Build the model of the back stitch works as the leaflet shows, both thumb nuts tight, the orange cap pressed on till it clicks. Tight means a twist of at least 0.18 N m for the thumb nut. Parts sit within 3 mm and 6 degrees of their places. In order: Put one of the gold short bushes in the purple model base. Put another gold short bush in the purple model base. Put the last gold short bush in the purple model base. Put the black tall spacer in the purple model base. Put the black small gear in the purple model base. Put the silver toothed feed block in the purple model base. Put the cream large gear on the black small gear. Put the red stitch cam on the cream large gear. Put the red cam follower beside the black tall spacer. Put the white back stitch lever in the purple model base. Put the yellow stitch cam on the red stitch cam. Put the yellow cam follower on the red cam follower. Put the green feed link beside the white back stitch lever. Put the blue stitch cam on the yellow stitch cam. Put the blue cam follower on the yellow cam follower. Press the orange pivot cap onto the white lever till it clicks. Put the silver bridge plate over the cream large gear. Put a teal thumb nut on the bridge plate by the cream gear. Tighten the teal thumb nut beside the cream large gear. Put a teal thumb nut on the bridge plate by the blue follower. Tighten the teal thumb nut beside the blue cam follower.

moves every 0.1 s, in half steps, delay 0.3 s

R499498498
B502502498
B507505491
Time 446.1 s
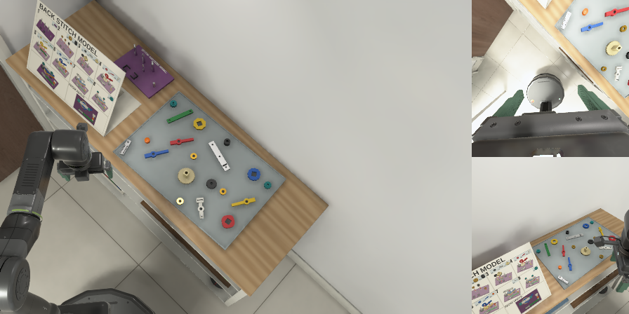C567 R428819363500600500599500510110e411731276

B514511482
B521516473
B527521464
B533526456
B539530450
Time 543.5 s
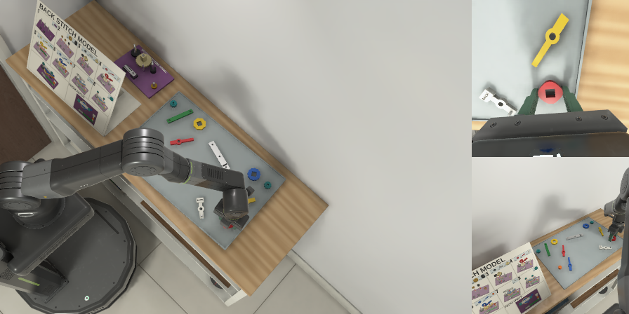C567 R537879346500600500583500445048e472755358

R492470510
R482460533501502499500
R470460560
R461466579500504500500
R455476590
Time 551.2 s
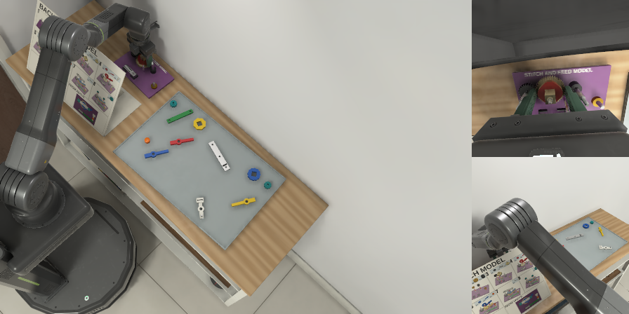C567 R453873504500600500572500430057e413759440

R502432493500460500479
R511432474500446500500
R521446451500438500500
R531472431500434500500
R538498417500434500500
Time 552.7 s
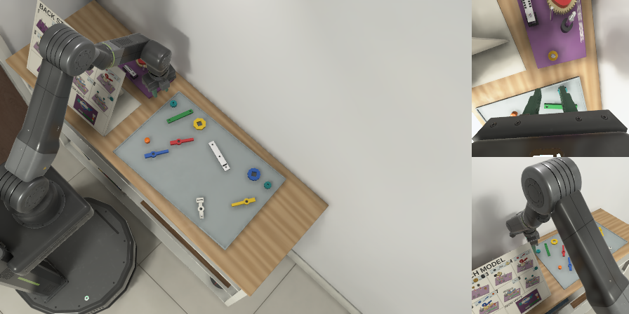C567 R473862460500600501576500564036e424738417

R539514413499432499500
R538514414499432499500
R536516415500434500500
R535520422500438500500
R524526440499450499500
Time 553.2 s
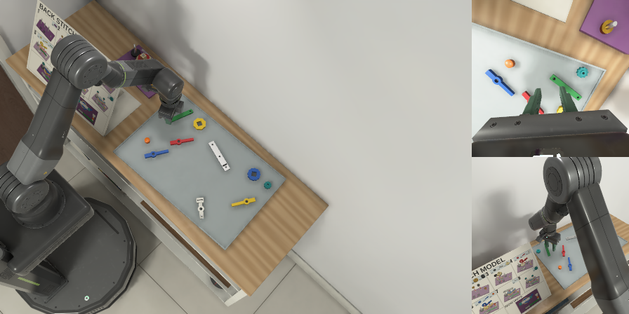C567 R484866436500600500523500597036e432736407

R516528461500466497500
R507522480500482500500
R500512494500494500500
R499504499
hold
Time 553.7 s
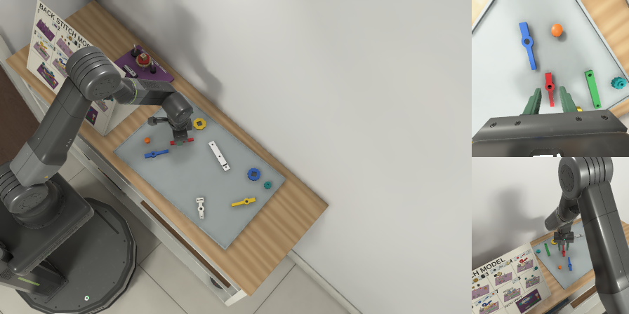C567 R491873420500600500478500597036e441737401

hold
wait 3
R497500503
hold
hold
hold
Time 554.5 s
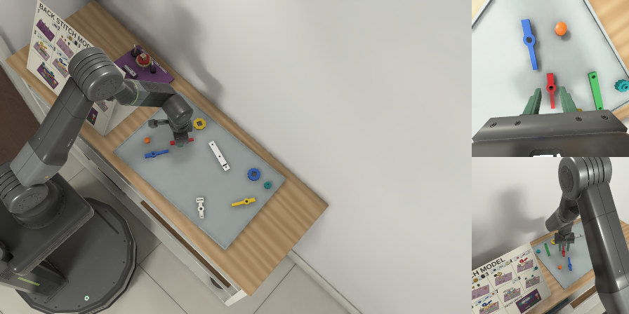C567 R491874420500600500477500597036e442738401

R497508500
R496518501
R496524501500502500500
R497522500
R499512499
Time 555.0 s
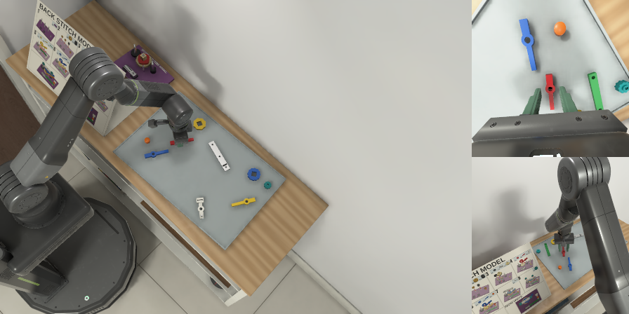C567 R491875420500600500477500597036e442739402

hold
hold
R497498500500500500464
hold
hold
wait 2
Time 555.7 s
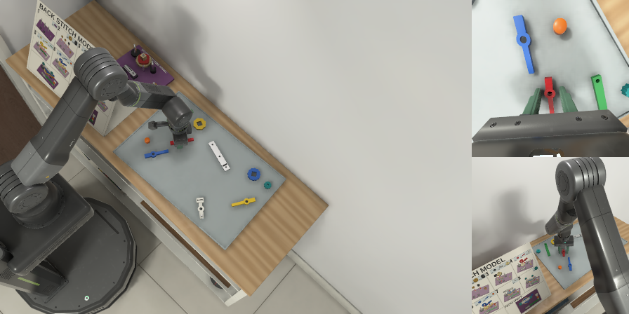C567 R490879421500600500477500597036e444742403

hold
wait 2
R499486501500506500500
R497474506500518500500
R493464520500540500500
R490462534500558500500
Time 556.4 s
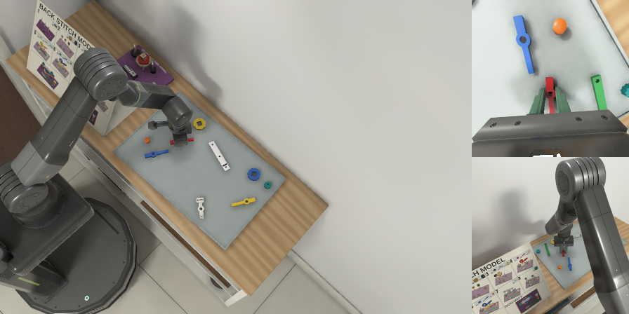C567 R490879421500600500477500597020e444742403

R488468546500566500500
R488474549500568500500
R486480550500570500500
R486482553500570500500
R485484555500568500500
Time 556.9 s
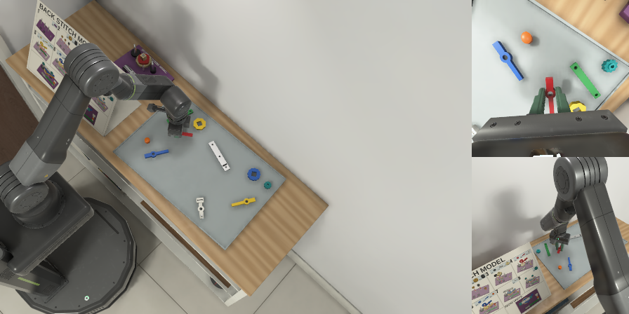C567 R489871427500600500518500598020e439738404

R485486555500568500500
R485486552500570500500
R482486552501570501500
R482486552503568500500
R481486550500568500500
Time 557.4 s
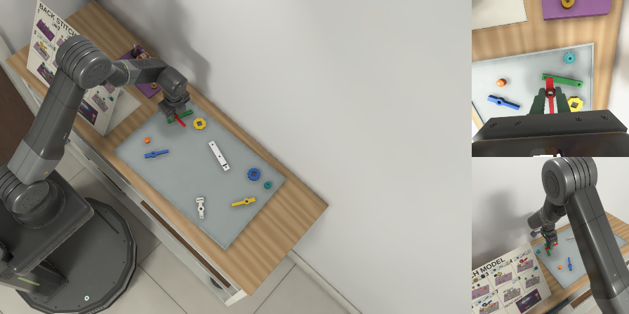C567 R486866442500600500574500567020e434738410

R479486551500568500500
R478486550500570500500
R477486548500570500500
R477486548500568500500
R475486550501568501500
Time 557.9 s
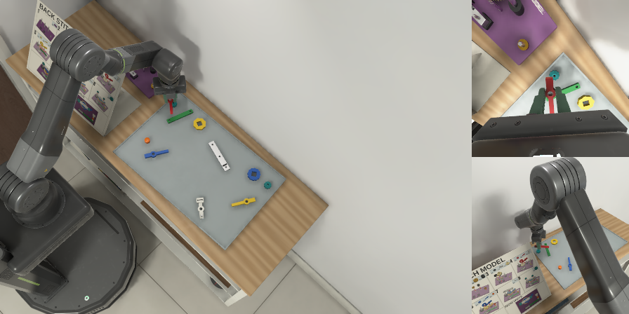C567 R481863457500600500600500509020e429740415

R475484550501570501500
R477484548501570499500
R474486548500568500500
R472488547500568500500
R472488547500570500500
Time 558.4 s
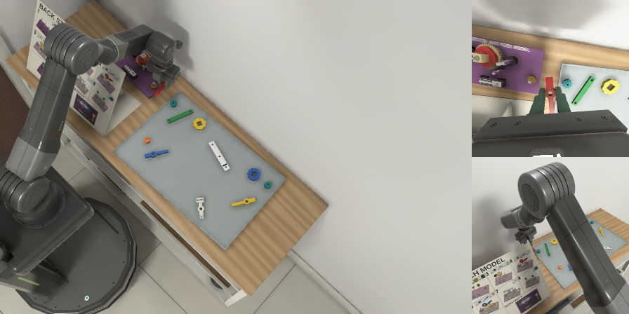C567 R475859471500600500584500446020e424741420

R474486548503570500500
R474488548501568501500
R474494548500568500500
R474500546500566500500
R482508530500548500500
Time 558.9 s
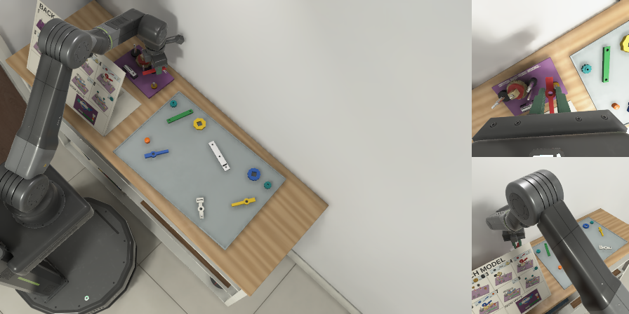C567 R468856484500600500534500406020e419744426

R491516514501524501500
R497514503503510500500
hold
hold
hold
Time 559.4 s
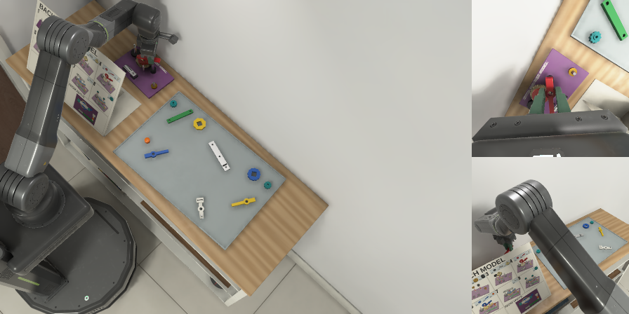C567 R463858495500600500487500401020e417749431

hold
hold
hold
R503498497
hold
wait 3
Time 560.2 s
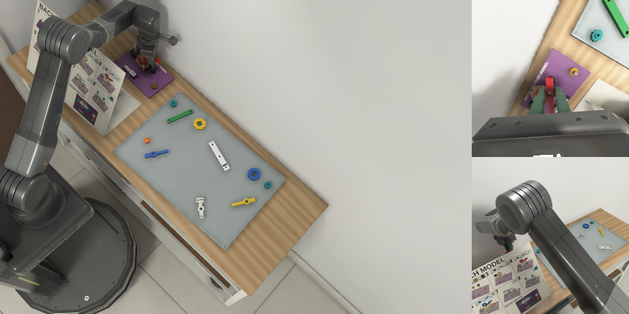C567 R463858495500600501485501401020e417749431

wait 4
R499500496
R499504496
R500512497
R500518497
R499520499
R499520499
R500518497
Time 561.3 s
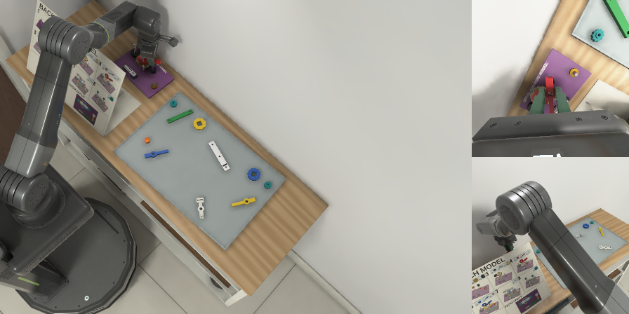C567 R463860494500600501485501401020e417749432

R500516497
R500510497
hold
hold
hold
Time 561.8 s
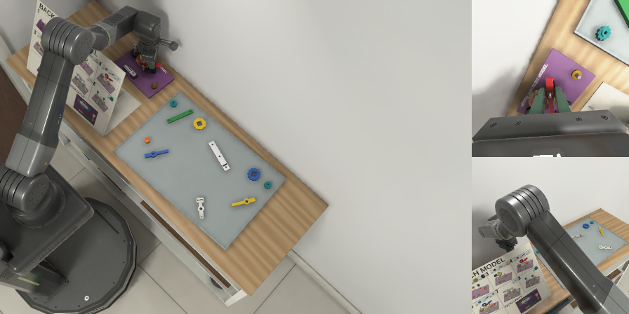C567 R463866494500600501485501401020e418752433

R499506499
R499514499
R500522497
R500524497
R500520497500500500500
R500514497499500499510
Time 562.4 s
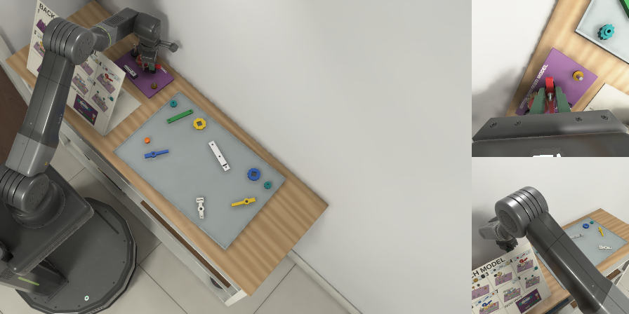C567 R463868494500600500485500401020e418753434

hold
R499500499500500500500
hold
R500498497
hold
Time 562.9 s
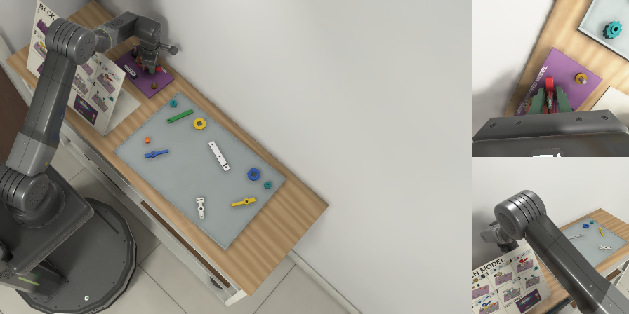C567 R463873494500600500485500401030e419756436

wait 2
R499484499
R499466499500498500500
R500442497500488500500
R503428492500476500510
R516432467500470500500
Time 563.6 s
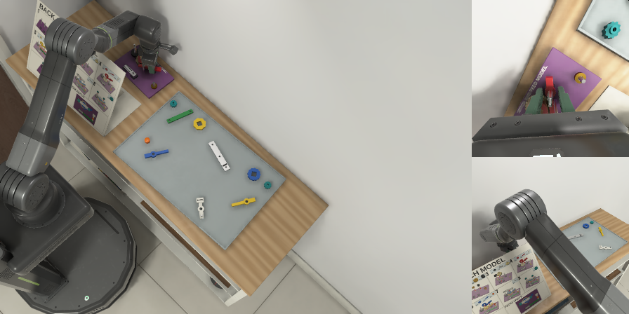C567 R463871494500600500485500401030e419756436

R531450439500466500500
R542476418500464500500
R545496407500464500500
R547506403500464500500
R547508403500462500500
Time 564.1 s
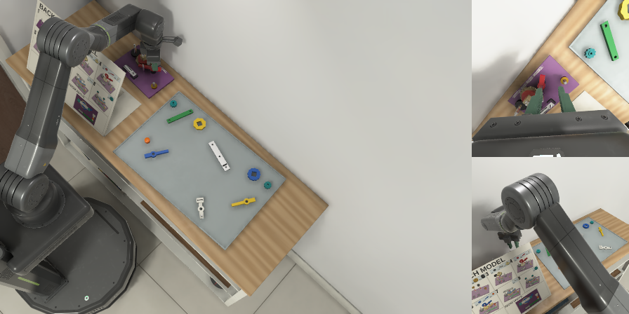C567 R467855486500600500510500401040e418745427

R544508403499462501500
R544508403497464500500
R544508403499464499500
R543508401500462500500
R543508401500462500500
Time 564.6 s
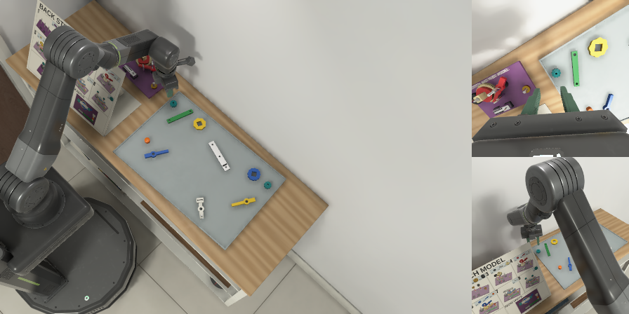C567 R480858460499600500544501410040e426738415

R541506400499462499500
R538506400499462499500
R537508401500464500500
R537508401500464500500
R536508400499462499500
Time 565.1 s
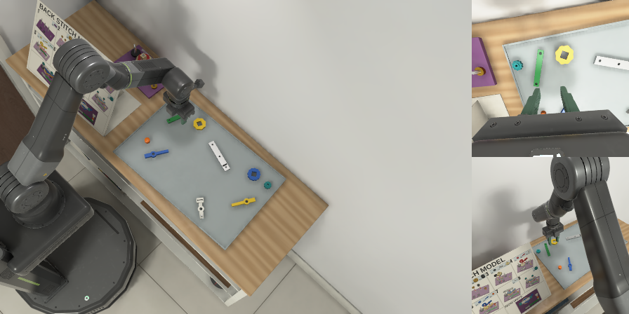C567 R491860433500600500573500431040e434734403

R533508400499462499500
R529508398499462499500
R529506398499462499500
R526506398500464500500
R526508398500464500500
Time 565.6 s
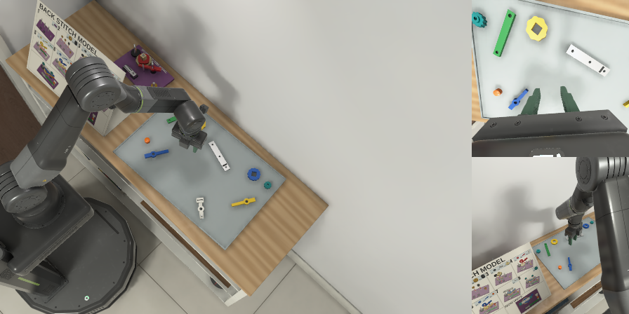C567 R501863406500600500592500461040e443733391

R526510398499462499500
R524512402499464499500
R523514409499466499500
R516520429499472499500
R509526454499482499500
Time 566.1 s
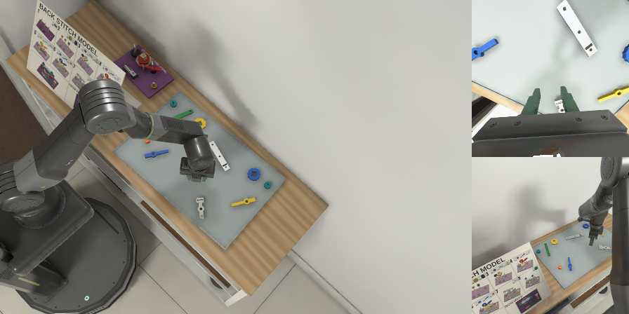C567 R509865378500600501600500495040e450734377

R502520479500492500500
R499512493
R499504499
R497500500499500499500
hold
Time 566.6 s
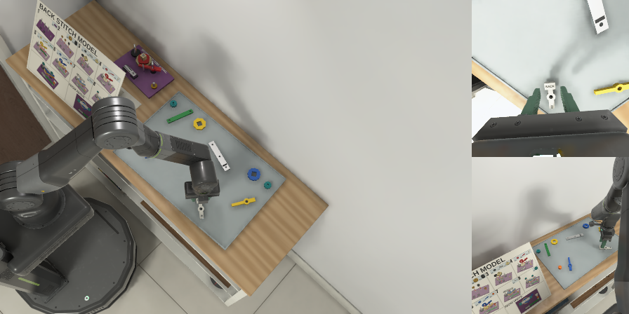C567 R512871364500600501599500513040e457738368

hold
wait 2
R496498501
hold
R496498501
hold
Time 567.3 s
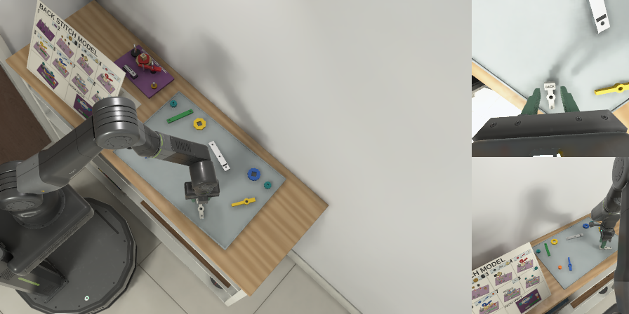C567 R512871364500600500599500513040e457738369

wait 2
R499506501
R499516501
R497524500
R497528500
R497524500
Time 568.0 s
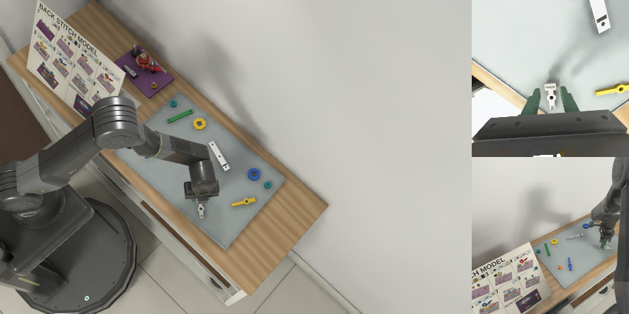C567 R512872364500600500599500513040e457738369

R497518500
hold
R497502500
R497498500500500500460
hold
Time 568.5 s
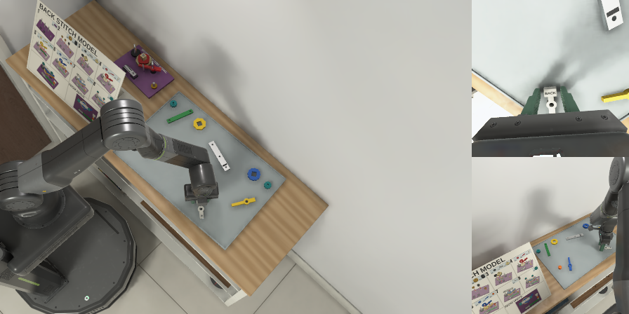C567 R512879364500600500599500513040e461743370

hold
R499498501
hold
hold
R497498500
hold
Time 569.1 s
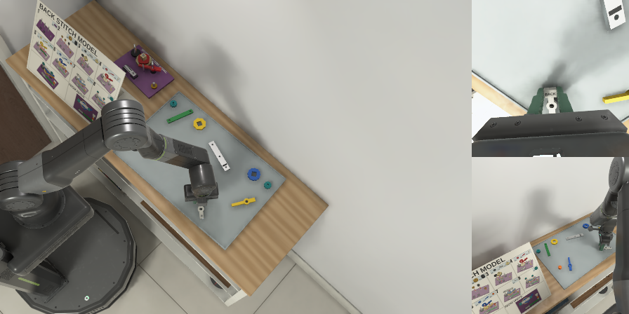C567 R512879364500600500599500513025e461743370

hold
R497484503500502500500
R494470508500504500500
R483464535500510500500
R473464562500516500500
R468472583500520500500
R465482595500520500500
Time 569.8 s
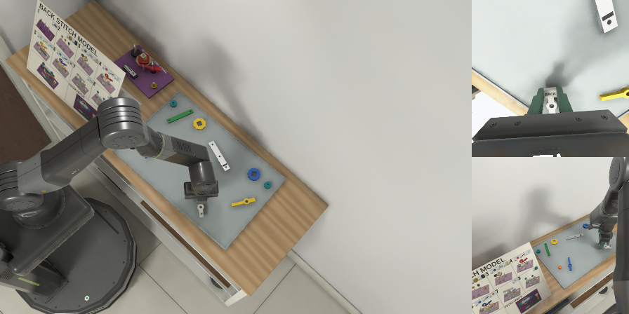C567 R511875366500600500599500511025e459741370

R461490600500520500500
R460490602500522500500
R460490602503522500500
R462492600503522500500
R462492600500522500500
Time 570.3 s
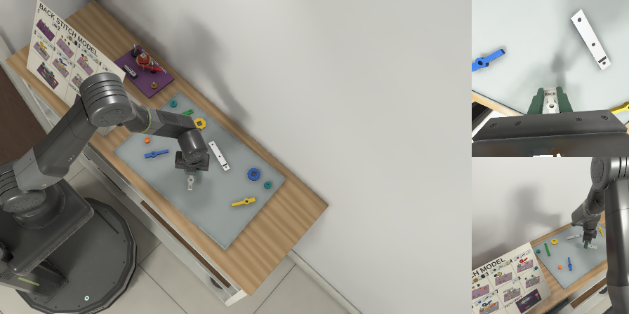C567 R503870390500600499600500492025e450736382

R462492600500522500500
R462492600501522501500
R462492600501522501500
R463492602501522499500
R460492602501522499500
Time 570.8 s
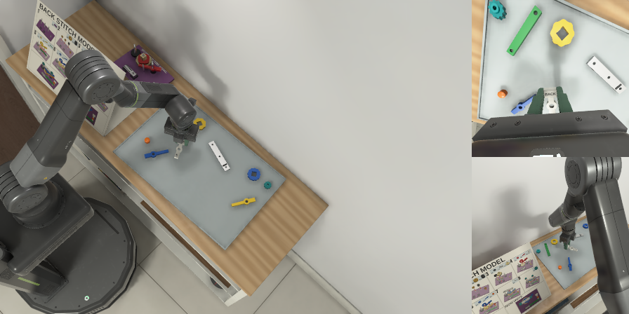C567 R493868418500600499596500471025e441735397

R460492602501522501500
R462492600501522501500
R463492599500522500500
R463492599500522500500
R463492599503520500500
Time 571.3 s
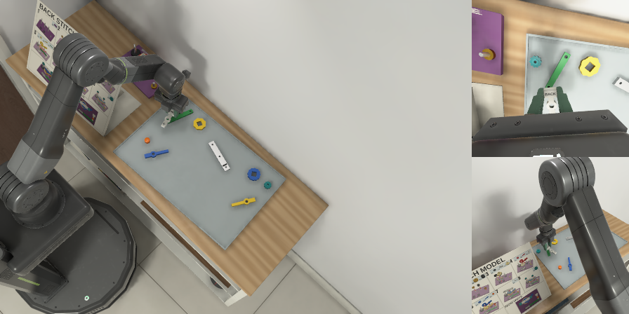C567 R483866446500600500587500451025e432738410

R463494596503520500500
R465500589500520500500
R471508578500518500500
R481516550
R491520522503504500500
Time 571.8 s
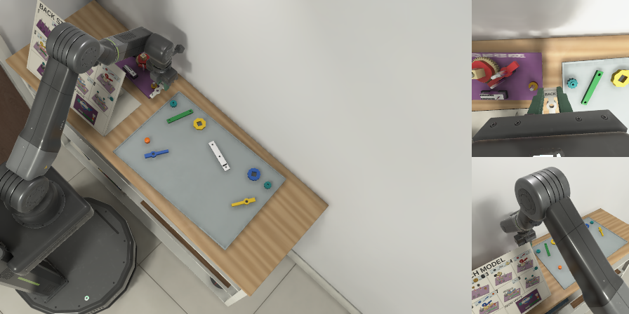C567 R473865473500600500576500435025e425744422

R497514506
R500504497500502500500
R500498497
hold
hold
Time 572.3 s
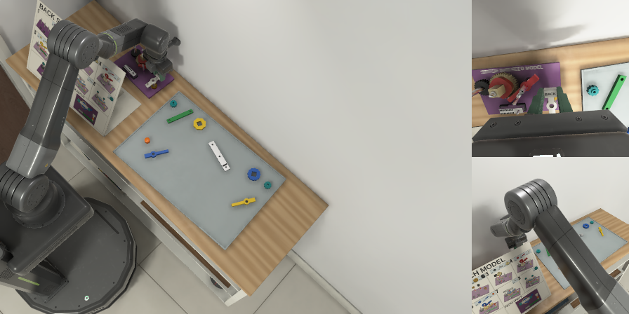C567 R470869483500600500571500430025e423750430

hold
R502498496
hold
R502498496
hold
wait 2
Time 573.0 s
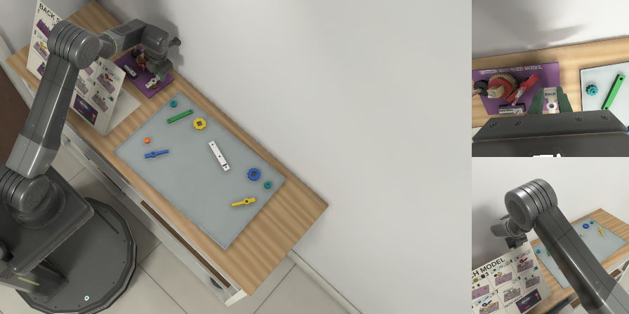C567 R470869483500600500571500429025e423750430

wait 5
R499502499
R499506499
R499510499
R499512499
R500508497
R500502497
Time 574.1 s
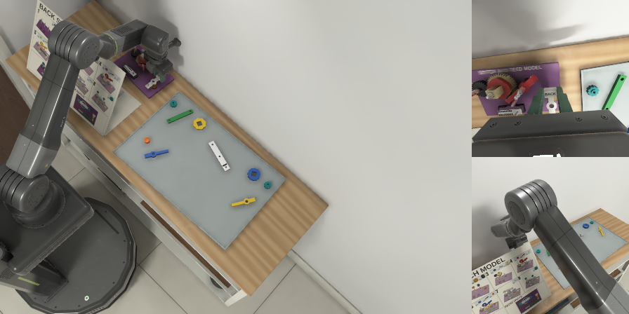C567 R470870483500600500571500429025e423751430

hold
hold
R499506499
R499514499
R499516499
R500514497500500500510
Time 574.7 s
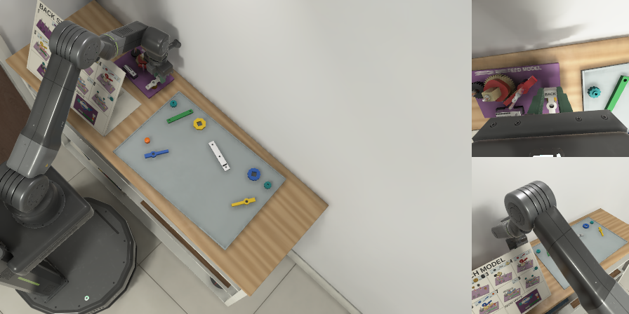C567 R470872483500600500571500429025e423752430

R500506497500500500509
R499500499
hold
hold
hold
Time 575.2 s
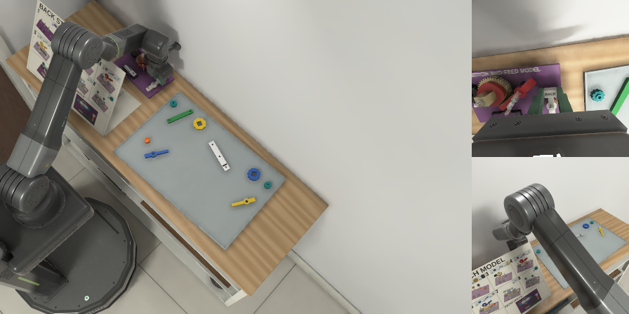C567 R470875483500600500571500429030e424754432

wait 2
R500486497
R502472496
R510456488500502500500
R521450475500508500500
R539460456501512501500
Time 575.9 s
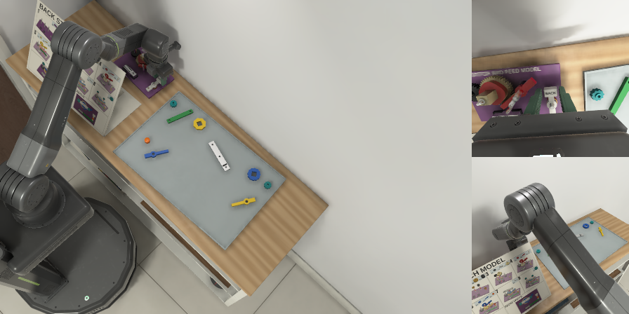C567 R470873483500600500571500429034e424753431

R552480439500516500529
R563496429500518500500
R566504427500518500500
R567508425500520500500
R567508425500520500500
